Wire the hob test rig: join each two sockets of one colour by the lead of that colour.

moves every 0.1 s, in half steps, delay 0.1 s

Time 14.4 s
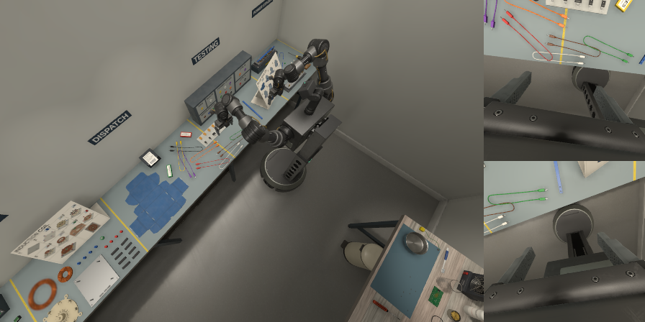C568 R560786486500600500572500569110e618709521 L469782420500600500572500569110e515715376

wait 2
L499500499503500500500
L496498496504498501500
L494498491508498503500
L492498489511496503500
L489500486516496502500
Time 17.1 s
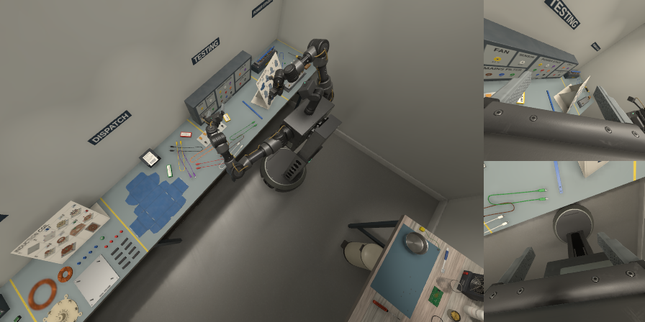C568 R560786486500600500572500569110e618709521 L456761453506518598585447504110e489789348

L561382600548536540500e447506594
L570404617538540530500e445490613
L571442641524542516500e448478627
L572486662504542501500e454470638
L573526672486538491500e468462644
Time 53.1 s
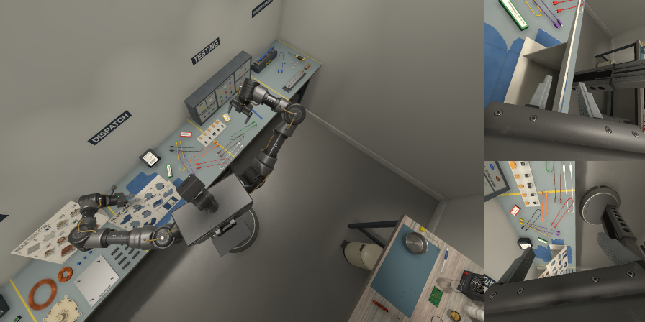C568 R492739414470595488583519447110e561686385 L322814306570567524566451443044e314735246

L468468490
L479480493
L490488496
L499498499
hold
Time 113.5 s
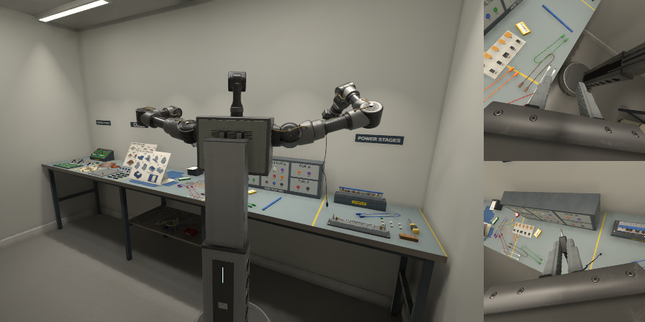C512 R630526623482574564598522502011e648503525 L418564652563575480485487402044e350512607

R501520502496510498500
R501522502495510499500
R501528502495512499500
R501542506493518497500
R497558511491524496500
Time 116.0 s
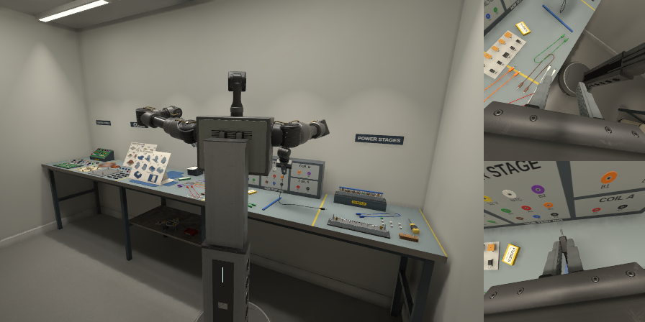C512 R577617669515582555595504468011e614529603 L418564653563575480485487402044e350512607

R461590533490516499500e432606527
R475582532490516499500e438596517
R491572536493512500500e449578508
R508560540497508499500
R518544538
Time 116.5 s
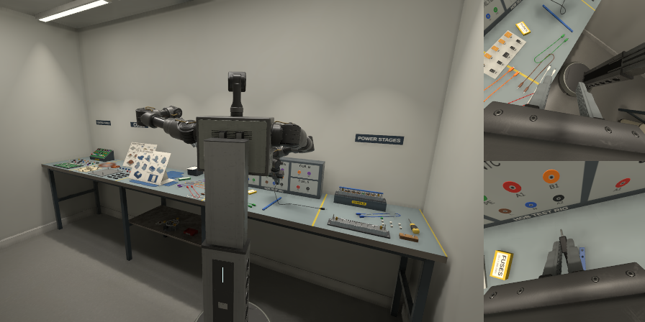C512 R568639677522586546590500456011e597553610 L418564653563575480485487402044e350512607

R521532534
R515518521
hold
hold
hold
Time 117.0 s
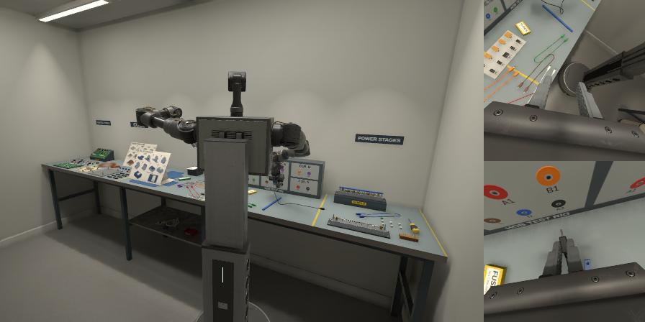C512 R571647684523586545589500455011e593558611 L418564653563575480485487402044e350512607

hold
hold
R510500513
R517500525500498500500
R522498533
R522498533
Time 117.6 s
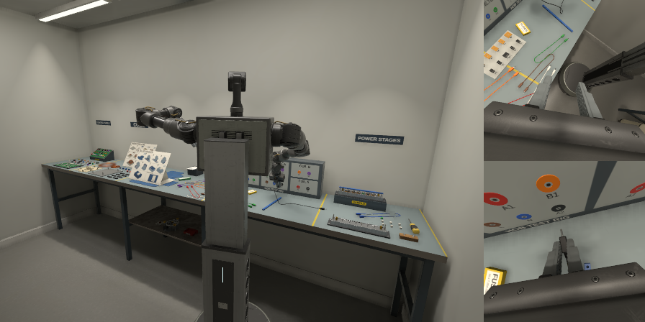C512 R573646686523586545589500455011e592558611 L418564652563575480485487402044e350512607

R518498529
R513500522
R509500518
R507500515
R507500512
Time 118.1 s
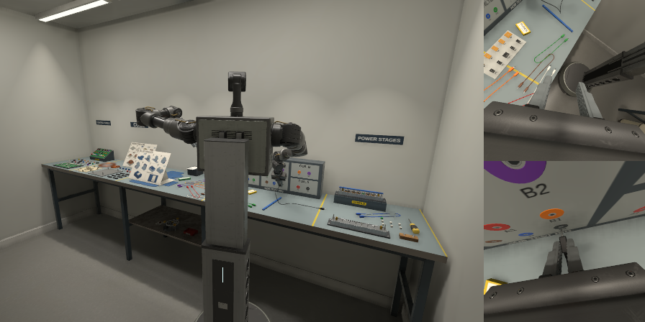C512 R577646693523586545590500456011e589558612 L418564653563575480485487402044e350512607

R508498514
hold
R502500508
hold
hold
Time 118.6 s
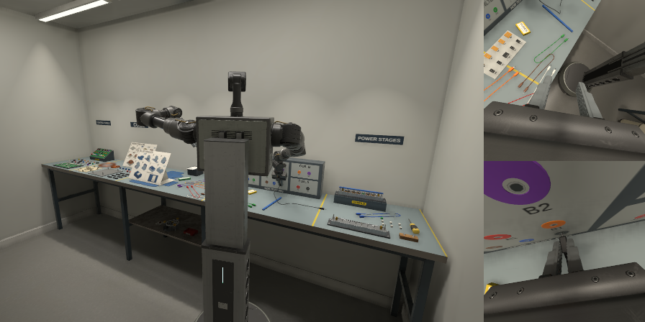C512 R578646695523586545589500455011e587558613 L418564652563575480485487402044e350512607

hold
hold
R502500508
R504500511503500498500
R507500515
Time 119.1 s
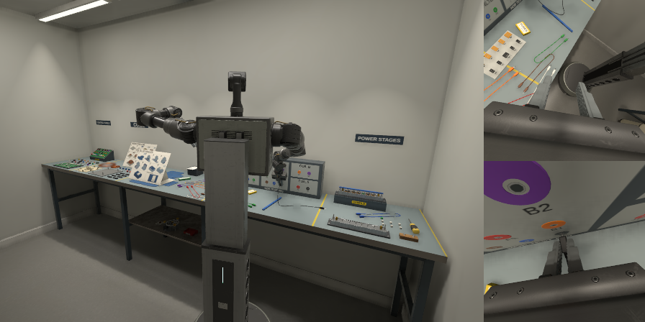C512 R578646695523586545589500455011e586558613 L418564652563575480485487402044e350512607

R507500515504500500500
R507500515
hold
hold
hold
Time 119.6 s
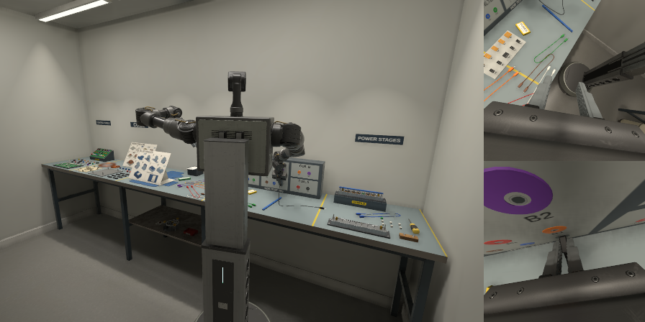C512 R579646696523586546589500455011e585559613 L418564652563575481485487402044e350512607

hold
R504500511
R509500518505498497500
R512500523
R513498525506500499500
R512498523
R508498516503500501500
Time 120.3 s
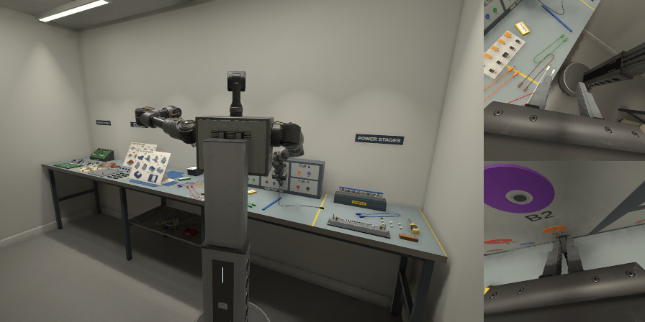C512 R579646696523586546590499456011e584559614 L417563651563575481485487402044e350512607

R502498508500500500500
R501500502e505490501
R499500498
hold
hold
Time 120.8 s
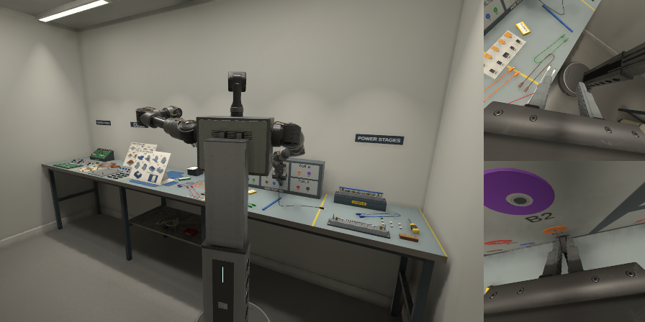C512 R579646696523586546589499455011e585558614 L418564653563575480485487402044e350512607

R502500508
R507498515503500501500
R509500518504500500500
R511500522
hold
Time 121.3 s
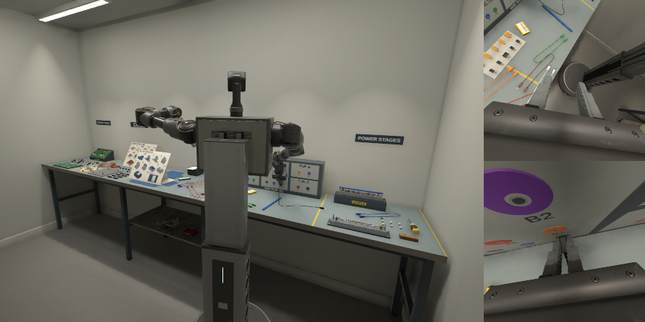C512 R579646696523586546589500455011e584558614 L418564652563575481485487402044e350512607

hold
R511500522
R511500522506498499500
hold
hold
hold
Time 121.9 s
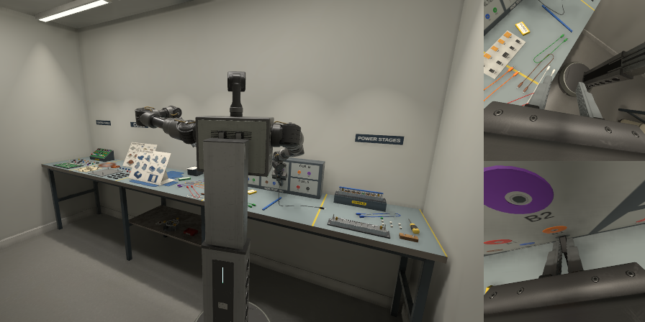C512 R579646696523586546590500456011e584558614 L417564651563575481485487402044e350512607

R504500511504500500519
R500498500
R493486488
R487470475502498499500
R482452462498488501500
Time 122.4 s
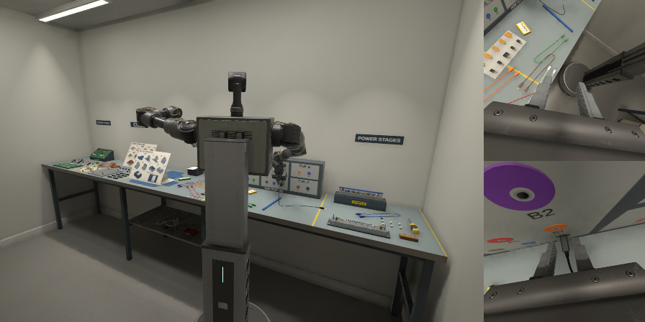C512 R578645695523585547590500455030e587558613 L418564653563575480485487402044e350512607

R482444455492478502500
R486448457488470503500
R487456466485464502500e541452491 L503500501
R489466470486460499500
R490468471486458497500
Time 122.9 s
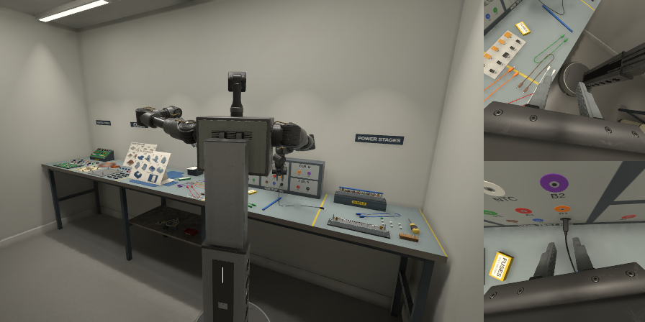C512 R574633686512589545597499476030e600548610 L418564652563575480485487402044e350512607

R493472469487460494500
R500474469487460494500
R505480469489460493500
R510484470489460493500 L500500500
R514488473490460492500
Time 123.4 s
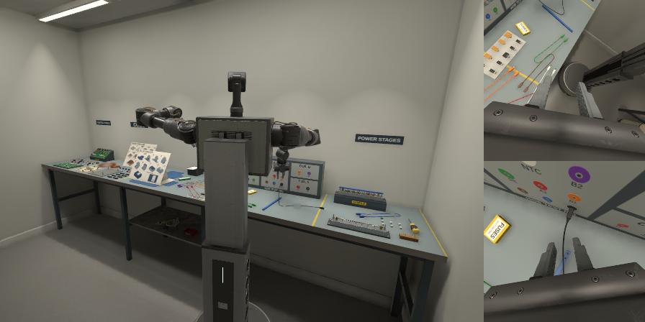C512 R574627678503592538599493511030e607540608 L418564652563575480485487402044e350512607

R517490474489460490500e515470493
R518494473489460490500
R521494473491460489500
R524498474492460491500
R525500476492460491500
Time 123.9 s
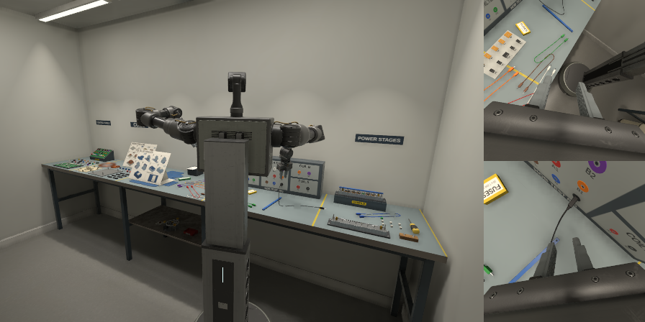C512 R578625672499595531588487545030e611534605 L418564653563575480485487402044e350512607

R525502476492460491500
R526502477491460489500
R524502478494460490500
R524502478494460490500
R524502478495460491500
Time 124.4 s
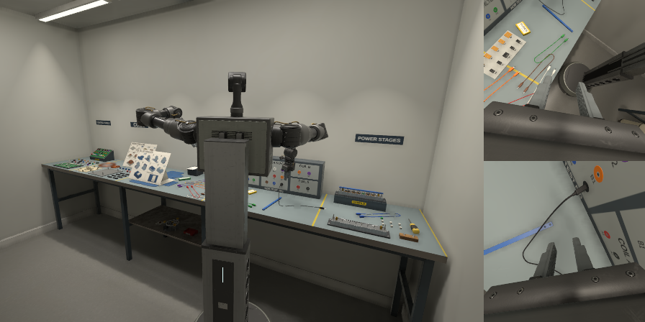C512 R584625666497597524566484573030e615531603 L418564653563575480485487402044e350512607

R524502478493460492500e507480496
R525502480493460492500
R525502480494460490500
R523504479495460491500
R523502479495460491500
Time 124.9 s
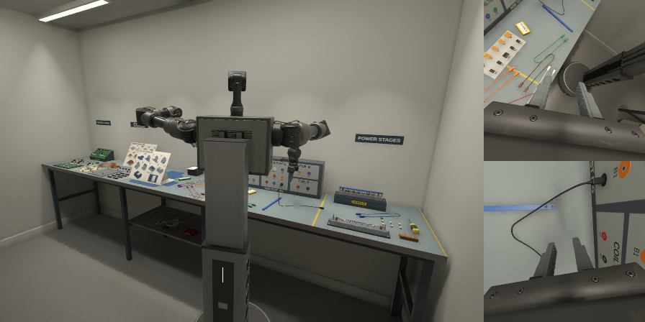C512 R590626661498598518536484592030e617527601 L418564652563575480485487402044e350512607

R523502479493458492500
R523504479493458492500
R524502481496460493500
R524502481496460493500
R524502481494460494500
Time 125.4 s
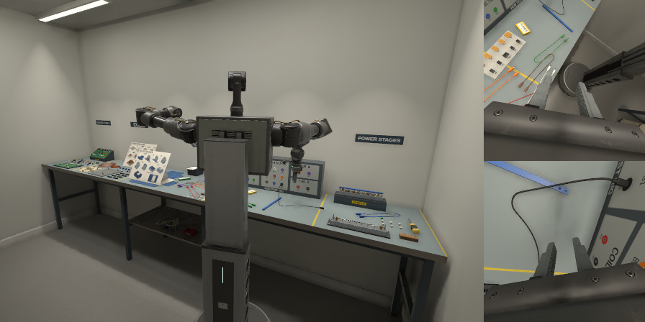C512 R596627656499599513500487599030e618525600 L418564653563575480485487402044e350512607

R523504479493460492500e508500493
R523502479494460494500
R521502480494458494500
R522500482494458494500e509502492
R523504479494460494500e509508492
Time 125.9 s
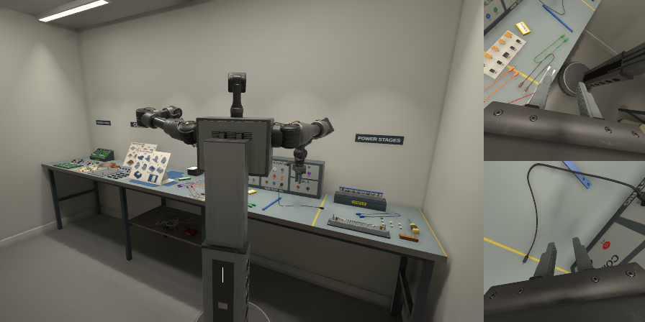C512 R602627651500600507465493593030e620524598 L418564653563575480485487402044e350513607

R523504479494460494500
R524502481494458494500e509502492
R524502481494458494500e511504491
R524502481494460494500e509500492
R521502480494460494500e506496494
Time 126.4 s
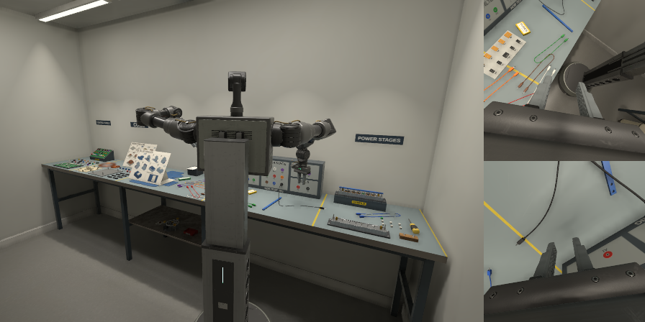C512 R607628647503600503434500575030e623525596 L418564653563575480485487402044e350512607

R523504479492458495500e506502494
R523502479492458495500e509504492
R524502481492458495500e506502494 Le500500500
R521504480492460495500e506504494
R521504480492460495500e509508492
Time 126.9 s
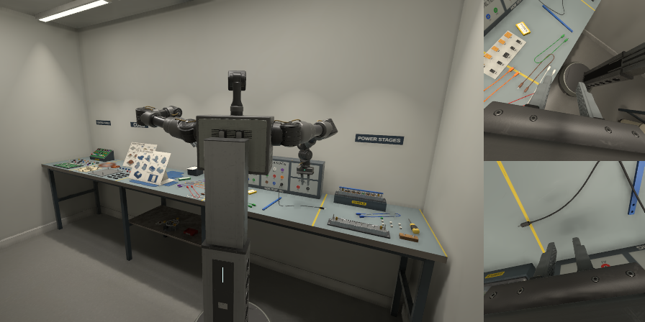C512 R613629642507600499412507547030e624525594 L418564652563575480485487402044e350511607

R522500482492460495500e505504492
R525502480490458495500
R523504479490458495500
R522498482490460495500e509504495
R523502479490460495500
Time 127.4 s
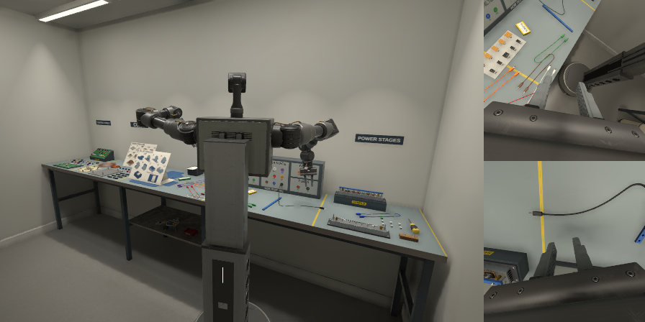C512 R618629637513599495402513513030e625525593 L418564653563575481485487402044e350513607

R523504479490460495500
R524504478488460496500
R521502480488462496500
R523502479487460494500
R523504479487460494500e504508495
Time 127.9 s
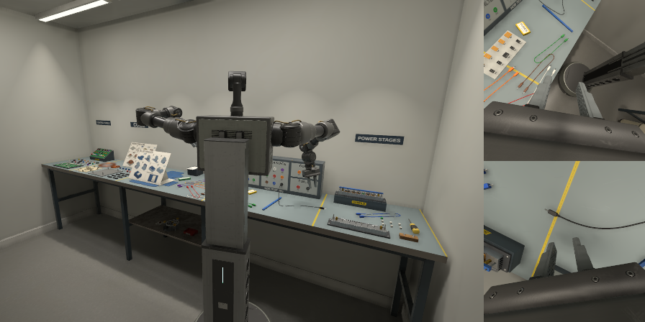C512 R624630632519598491404517478030e626526592 L418564652563575480485487402044e350512607

R524504481487462494500e502512496 Le500504500
R525504480485462495500
R525504480484460493500
R526510477484460493500
R523510479484462493500e502514499
